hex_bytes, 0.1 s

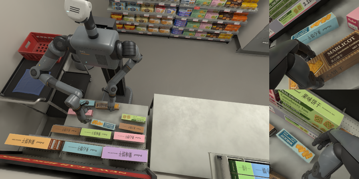R -354 1027 286, 22 91 36, -3 38 -92, 76, tips 16 0 124, 28 93 125, 6 93 125, -17 93 121. L -223 1210 420, -8 100 0, 5 0 100, 48, tips 17 -13 124, 26 -77 125, 6 -78 125, -15 -77 121. Base. Camera 1254, 1 89 45, 100 -1 0

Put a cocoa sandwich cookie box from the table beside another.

8B580D7FE89B85F79F35F800800800800800800800800800800800800800800800800800800A8280D7B57F07FF8268008008177F6800800800800800800
